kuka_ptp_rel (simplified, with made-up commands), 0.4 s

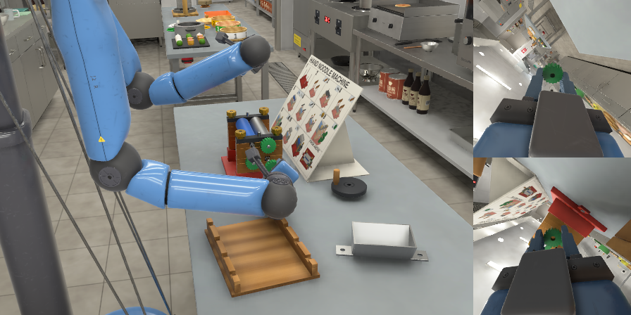R joints 23 -5 87 78 -86 36, 460 -138 78, 41 89 -21, -69 15 -71, 36. L joints -29 18 97 -77 -112 -68, 524 202 265, 22 91 -34, -77 -5 -63, 36. Torso joints 731. Base. Camera 0 -1063 600, 33 84 -42, 92 -38 -4

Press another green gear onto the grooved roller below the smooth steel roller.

R: PTP_REL {A1 -4.76, A2 -0.23, A3 0.16, A4 0.56, A5 4.14, A6 0.77}
R: GRIP(0.4)
L: PTP_REL {A1 -0.06, A2 0.02, A3 -0.03, A4 -0.04, A5 -0.04, A6 0.01}
L: GRIP(0.0)
